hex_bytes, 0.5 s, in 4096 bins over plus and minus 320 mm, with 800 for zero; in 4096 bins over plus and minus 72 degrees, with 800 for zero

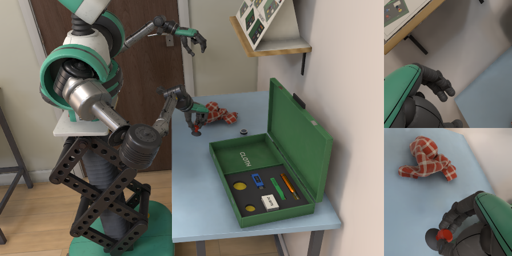R -37 747 1160, -1 100 0, 69 0 72, 12, tips 15 35 123, 23 61 125, 7 62 125, -10 41 57, -22 41 51. L -14 590 1560, 38 92 -8, -90 38 19, 36, tips 15 -22 124, 24 -73 125, 6 -72 125, -10 -40 66, -21 -39 60. Base. Camera 855, -4 54 84, 100 7 0

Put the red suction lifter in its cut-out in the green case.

4CE7247F98008009ADFFF7FD7EB8098018118047FE8098037FB80A7F6800800800800800800800800800A04800800800800800800800800800800800800800800800800800800
